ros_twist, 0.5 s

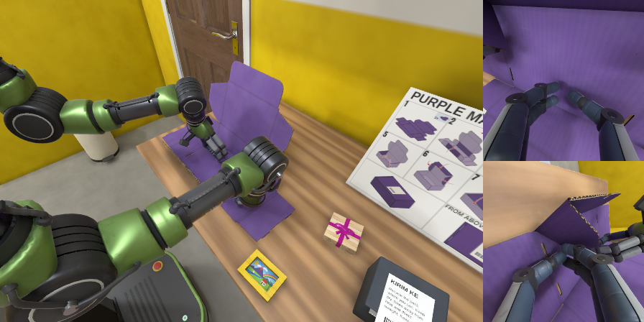R 460 -102 853, 0 76 -65, 16 64 75, 0, tips 0 -4 145, 12 5 146, -12 5 146. L 516 32 845, 21 -39 -90, -3 91 -41, 12, tips 0 15 145, 12 -14 147, -12 -14 147. Base. Camera 247 -448 1371, 42 56 -71, 78 -63 -3

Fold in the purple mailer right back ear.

right_twist: {linear: {x: -0.016, y: -0.091, z: 0.011}, angular: {x: -0.04, y: -0.13, z: 0.02}}
right_gripper: {position: 0.000}
right_thumb: {thumb_x: 0.000, thumb_y: 0.000, thumb_z: 0.000}
right_index: {index_x: 0.000, index_y: 0.000, index_z: 0.000}
right_middle: {middle_x: 0.000, middle_y: 0.000, middle_z: 0.000}
left_twist: {linear: {x: 0.000, y: 0.000, z: 0.000}, angular: {x: 0.00, y: 0.00, z: 0.00}}
left_gripper: {position: 0.039}
left_thumb: {thumb_x: 0.000, thumb_y: 0.000, thumb_z: 0.000}
left_index: {index_x: 0.000, index_y: 0.000, index_z: 0.000}
left_middle: {middle_x: 0.000, middle_y: 0.000, middle_z: 0.000}
cmd_vel: {linear: {x: 0.000, y: 0.000}, angular: {z: 0.000}}
